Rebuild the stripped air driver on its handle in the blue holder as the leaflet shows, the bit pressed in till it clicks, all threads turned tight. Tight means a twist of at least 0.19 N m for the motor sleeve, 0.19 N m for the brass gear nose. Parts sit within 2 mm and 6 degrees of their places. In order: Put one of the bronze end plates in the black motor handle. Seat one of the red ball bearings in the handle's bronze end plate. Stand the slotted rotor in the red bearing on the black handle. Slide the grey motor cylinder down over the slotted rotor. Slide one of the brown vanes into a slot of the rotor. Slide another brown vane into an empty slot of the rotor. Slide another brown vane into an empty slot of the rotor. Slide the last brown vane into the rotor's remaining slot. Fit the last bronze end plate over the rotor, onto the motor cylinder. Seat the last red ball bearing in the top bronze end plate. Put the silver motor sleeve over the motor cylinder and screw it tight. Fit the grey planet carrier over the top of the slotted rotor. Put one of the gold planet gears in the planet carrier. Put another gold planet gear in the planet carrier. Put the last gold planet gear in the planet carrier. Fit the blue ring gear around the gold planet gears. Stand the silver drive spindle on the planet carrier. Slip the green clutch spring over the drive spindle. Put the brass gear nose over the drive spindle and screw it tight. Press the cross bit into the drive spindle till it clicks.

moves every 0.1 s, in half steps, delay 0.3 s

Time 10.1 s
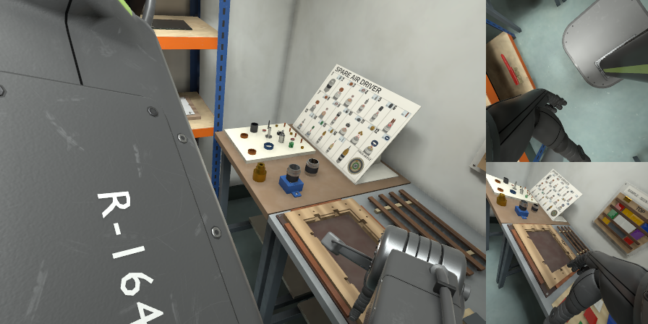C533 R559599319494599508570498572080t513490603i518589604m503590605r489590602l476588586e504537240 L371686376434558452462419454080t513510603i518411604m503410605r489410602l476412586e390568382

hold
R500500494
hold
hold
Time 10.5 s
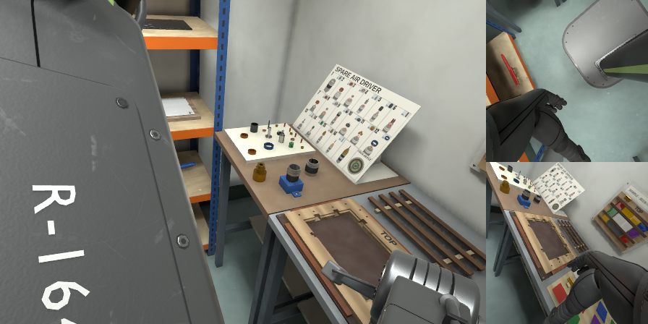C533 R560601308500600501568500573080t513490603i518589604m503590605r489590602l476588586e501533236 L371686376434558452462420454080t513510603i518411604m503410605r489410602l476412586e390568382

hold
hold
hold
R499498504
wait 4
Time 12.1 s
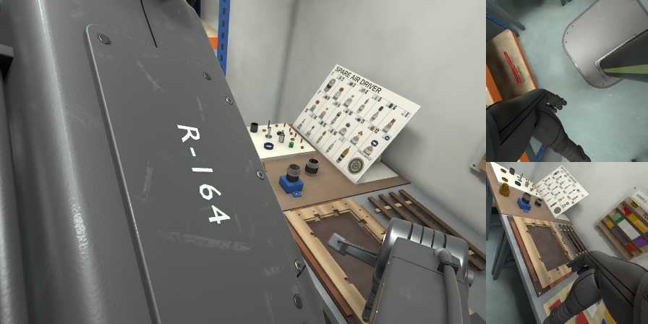C533 R565600324500600500564500577080t513490603i518589604m503590605r489590602l476588586e508534246 L373686381437558449465420452080t513510603i518411604m503410605r489410602l476412586e392568388

B556535549
B558537551
B559537551
B559537551
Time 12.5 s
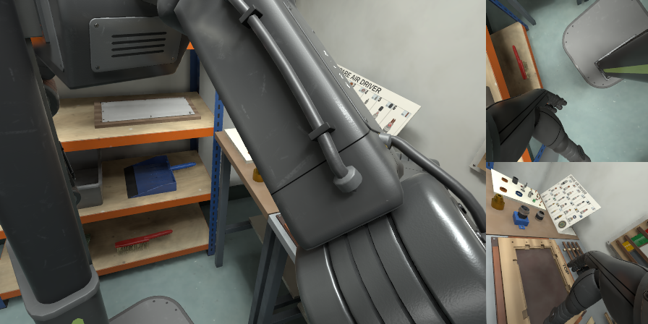C533 R575601357500600500555500583080t513490603i518589604m503590605r489590602l476588586e527533277 L378686394443558442470420449080t513510603i518411604m503410605r489410602l476412586e396568404

B557536549
B554534547
B550530543
B544527537
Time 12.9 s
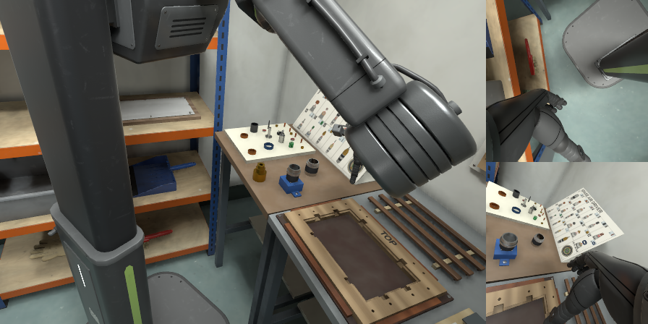C533 R581601406500600500542500591080t513490603i518589604m503590605r489590602l476588586e546533319 L381686413452558434478419445080t513510603i518411604m503410605r489410602l476412586e397568425

R497498495 B536522531
B529517525
B521512518
B512507510
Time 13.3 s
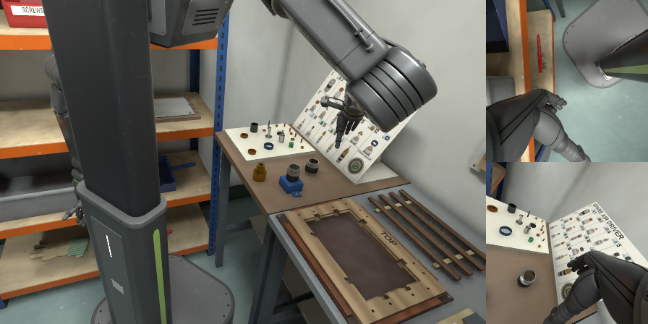C533 R581601451500600499530501596080t513490603i518589604m503590605r489590602l476588586e558533356 L382686430461558428486419443080t513510603i518411604m503410605r489410602l476412586e396568442

hold
hold
hold
hold
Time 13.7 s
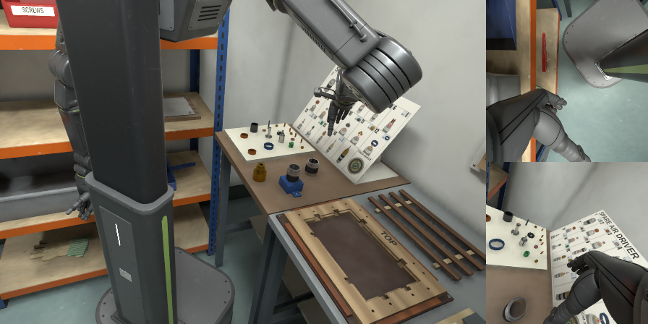C533 R579601465500600499525501597080t513490603i518589604m503590605r489590602l476588586e561533372 L381686435465558426488419442080t513510603i518411604m503410605r489410602l476412586e395568450

hold
hold
E494502
E473508
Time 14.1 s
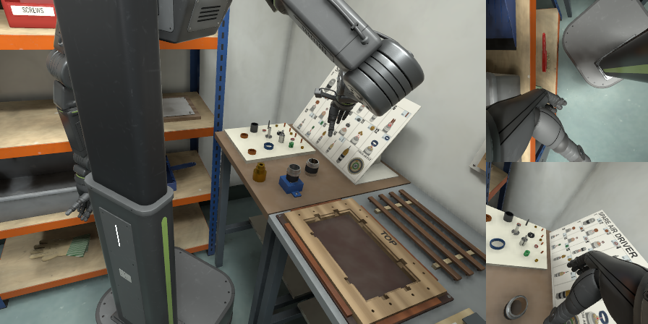C533 R580600464500600500525500597080t513490603i518589604m503590605r489590602l476588586e561533373 L381686435465558427488420442080t513510603i518411604m503410605r489410602l476412586e395568450

E440518
E406529
E380537
E367541
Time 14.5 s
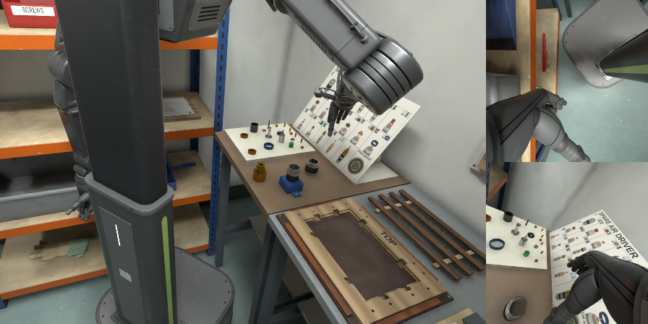C533 R580601464500600500525500597080t513490603i518589604m503590605r489590602l476588586e561533373 L381686435465558427488419442080t513510603i518411604m503410605r489410602l476412586e395568450

E370539
E390533
E423523
hold
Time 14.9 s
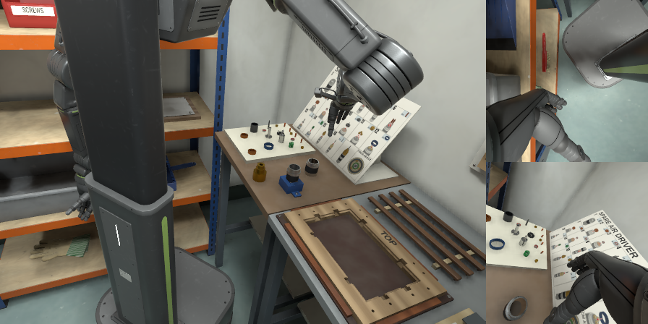C533 R580601464500600500525500597080t513490603i518589604m503590605r489590602l476588586e561533373 L381686435465558427488419442080t513510603i518411604m503410605r489410602l476412586e395568450

hold
hold
hold
hold
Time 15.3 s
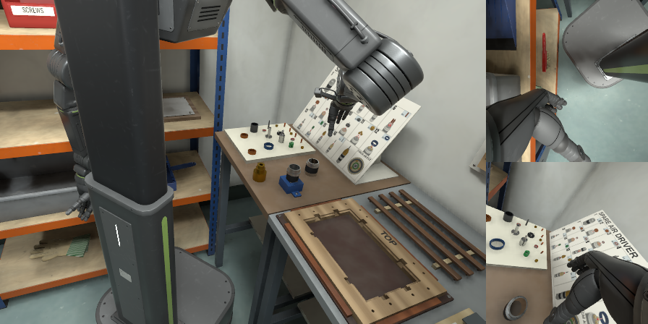C533 R580601464500600500525500597080t513490603i518589604m503590605r489590602l476588586e561533373 L381686435465558427488419442080t513510603i518411604m503410605r489410602l476412586e395568450

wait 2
R491504501500498500500
R466520502497492501500e485522501
R414546506493478502500e462552507
R349568519491462503500e434586515
R292572539492446504500e411610530
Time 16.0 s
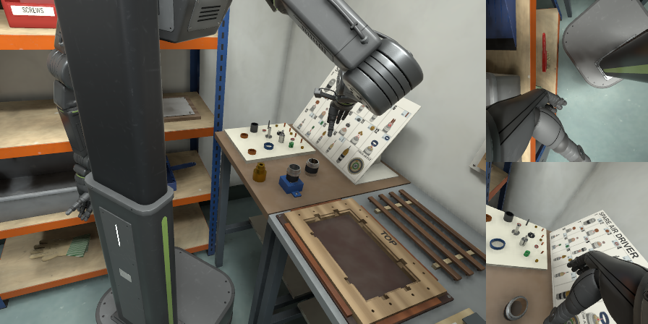C533 R579601464500600500525500597080t513490603i518589604m503590605r489590602l476588586e561533373 L381686435465558427488419442080t513510603i518411604m503410605r489410602l476412586e395568450

R260554562499436502500e395618546
R260524575506434502500e394606557
R296498574511442499500e407584556
R359488554509460499500e436552543
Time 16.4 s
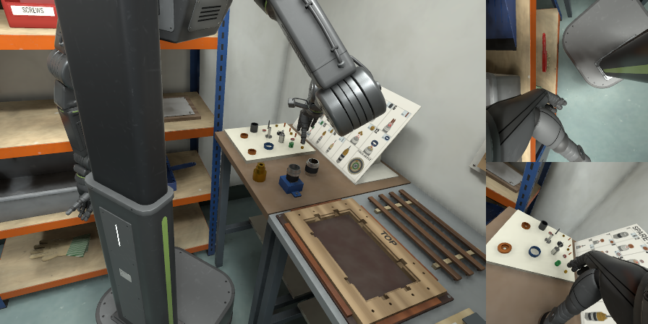C533 R554612468499600495502505600080t513490603i518589604m503590605r489590602l476588586e552545375 L381686435465558427488420442080t513510603i518411604m503410605r489410602l476412586e395568450

R425488531506478500500e465526525
hold
hold
hold
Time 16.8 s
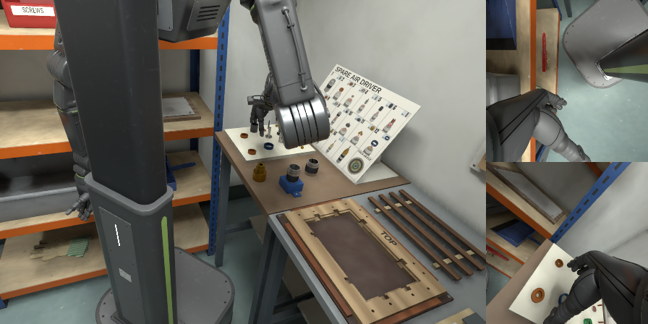C533 R524613478501600499473501596080t513490603i518589604m503590605r489590602l476588586e536561384 L381686435465558427488419442080t513510603i518411604m503410605r489410602l476412586e395568450

hold
hold
hold
hold
R501502498
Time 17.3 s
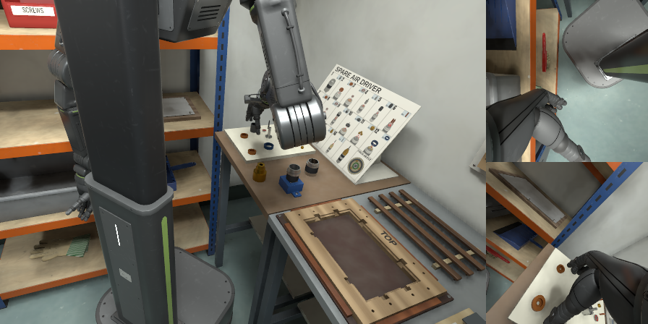C533 R520612480500600500470500595080t513490603i518589604m503590605r489590602l476588586e534562385 L381686435465558427488419442080t513510603i518411604m503410605r489410602l476412586e395568450

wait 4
Ri499500500m500494500r500499500
Ri498500500m500472495r500483501l501493503
Ri496500500m501453477r501456489l503469505
Ri496500500m502458464r502448464l506449488
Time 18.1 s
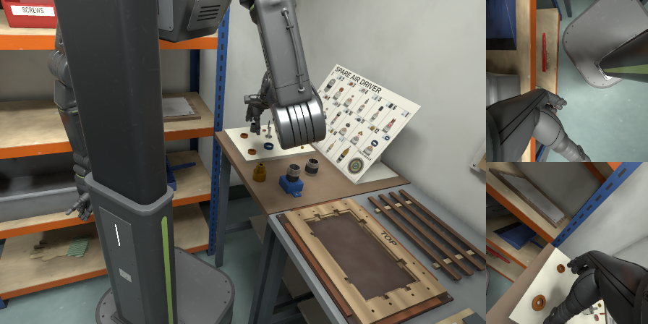C533 R520613480500600500470500595080t513490603i518589604m503590605r489590602l476588586e534562385 L381686435465558427488419442080t513510603i518411604m503410605r489410602l476412586e395568450

Rm502477467r502465456l505455464
Rm501493482r501488469l505479461
Rl501497477
Rm500500495
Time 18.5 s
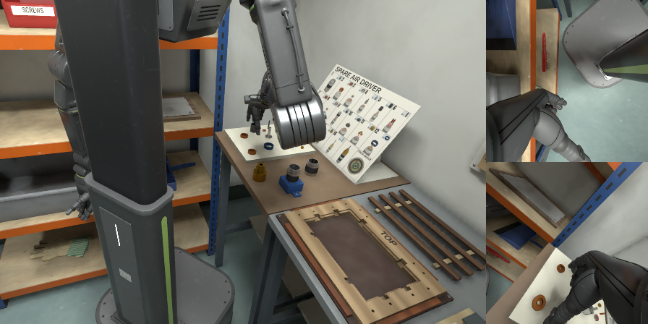C533 R520613480500600500470500595064t513490603i514589604m504543584r490545589l478554590e534562385 L381686435465558427488419442080t513510603i518411604m503410605r489410602l476412586e395568450

R500502500500498500500t500502501i500497501r500500497l500500498
R501518496500484500500t500508501i500492501
R502536492500470500500t500511501i500488501
R506552489500458500500t500512501i500490500
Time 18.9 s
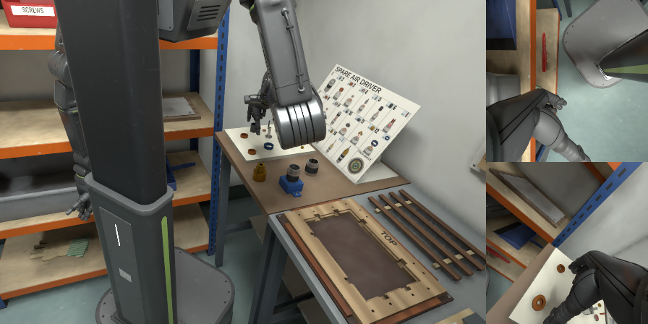C533 R520613480500600500470500595060t513489603i513588604m505537565r491533559l483533552e534562385 L381686435465558427488419442080t513510603i518411604m503410605r489410602l476412586e395568450

R507560490500454500500
R507562490500452500500t500504499i500494499
R506560494500454500500t500503498i500497499
R504556495499456502500t500508499i500496500
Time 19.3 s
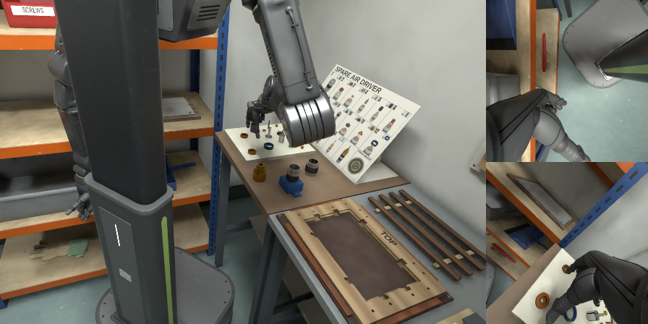C533 R520617479500600500457500590043t513500606i513575606m505537562r491533556l482533551e540560387 L381686435465558427488419442080t513510603i518411604m503410605r489410602l476412586e395568450

R501548496499462502500t500502500i500496500r500501499
R501530498t500517499i501479497m500500498r500500498l500500498
R500514500502488501500t500503500i500498500m500499500r500500499l500500499
Rt501513498i501491498r500500499
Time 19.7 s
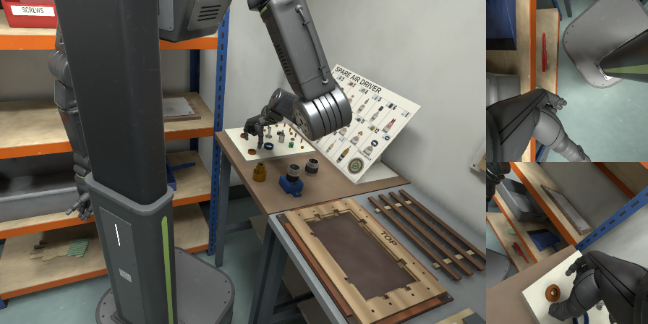C533 R521627477501600500436500577035t513506605i513570605m505537562r491533556l482533551e547559393 L381686435465558427488419442080t513510603i518411604m503410605r489410602l476412586e395568450

Rt499496500i499509501m500500501r500500501l500500501
hold
Rt499493501
hold
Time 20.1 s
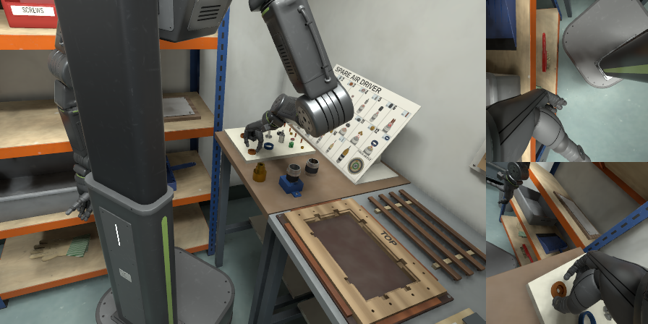C533 R522632477500600500426499568019t513517604i513560605m505536562r492533555l482533549e549559396 L381686435465558427488419442080t513510603i518411604m503410605r489410602l476412586e395568450

hold
hold
hold
hold
R501506504
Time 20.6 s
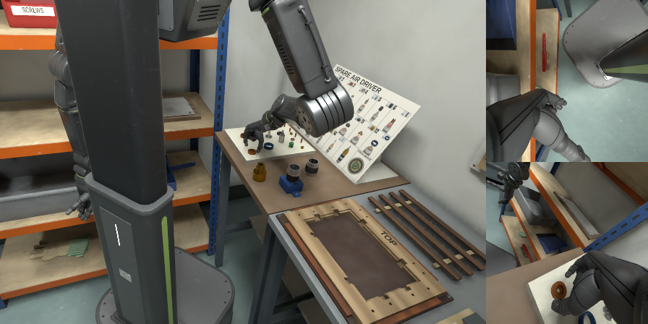C533 R522632477500600501426499568027t512512605i512566605m505537562r492533556l482533550e549559396 L381686435465558427488419442080t513510603i518411604m503410605r489410602l476412586e395568450

R502512507498500499500
R501518509
R501518504
R499518502
R500514500
hold
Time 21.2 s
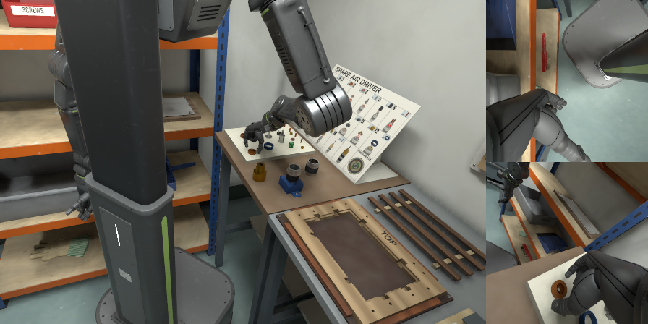C533 R522634478500600500426500568027t512512605i512566605m505537562r492533556l482533550e548559398 L381686435465558427488419442080t513510603i518411604m503410605r489410602l476412586e395568450

hold
hold
hold
R500502500t501501499i500501500
